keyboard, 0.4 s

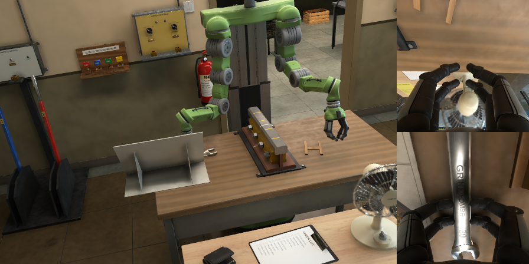R -172 1102 1708, 0 100 0, -16 0 99, 24, tips 18 -22 129, 18 19 129, -18 19 129, -18 -22 130. L 564 964 1548, 6 94 -33, 99 -1 17, 11, tips 18 14 147, 18 -14 147, -18 -14 146, -18 14 147. Base. Camera 1099, -6 48 87, 99 12 0

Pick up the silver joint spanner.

R> d4 r42 s3 e1 l2 x15 thumb 0 -3 2 index 0 2 3 middle 0 3 3 ring 0 -2 2 L> x1
